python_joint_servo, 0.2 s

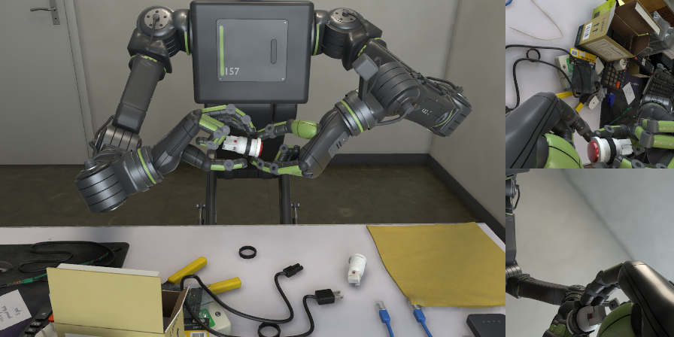R joints 43 14 -20 67 -44 86 81, 496 -26 240, 0 97 -23, -38 21 90, 36, tips 14 20 124, 24 69 125, 6 74 126, -10 40 57, -22 40 52. L joints 62 35 -51 93 100 -66 88, 499 3 235, -38 -91 -15, -66 15 74, 16, tips 16 -25 124, 15 -65 125, 7 -45 63, -10 -43 56, -22 -42 51. Torso joints 355. Camera 1144 -31 499, -91 3 -42, 3 100 1
right.servo_j([0.753, 0.251, -0.354, 1.173, -0.771, 1.503, 1.414])
right.gripper.move(0.036)
right.move_thumb(0.014, 0.020, 0.124)
right.move_index(0.024, 0.069, 0.125)
right.move_middle(0.006, 0.074, 0.126)
right.move_ring(-0.010, 0.040, 0.057)
right.move_little(-0.022, 0.040, 0.052)
left.servo_j([1.076, 0.604, -0.894, 1.616, 1.744, -1.147, 1.538])
left.gripper.move(0.016)
left.move_thumb(0.016, -0.025, 0.124)
left.move_index(0.015, -0.065, 0.125)
left.move_middle(0.007, -0.045, 0.063)
left.move_ring(-0.010, -0.043, 0.056)
left.move_little(-0.022, -0.042, 0.051)
torso.move(0.355)

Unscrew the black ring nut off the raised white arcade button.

right.servo_j([0.613, 0.321, -0.367, 1.387, -0.743, 1.174, 1.756])
right.gripper.move(0.043)
right.move_thumb(0.014, 0.018, 0.124)
right.move_index(0.024, 0.077, 0.126)
right.move_middle(0.006, 0.075, 0.126)
right.move_ring(-0.010, 0.040, 0.062)
right.move_little(-0.021, 0.040, 0.056)
left.servo_j([0.972, 0.699, -0.889, 1.867, 1.404, -0.854, 1.538])
left.gripper.move(0.000)
left.move_thumb(0.018, -0.049, 0.117)
left.move_index(0.019, -0.043, 0.117)
left.move_ring(-0.011, -0.043, 0.056)
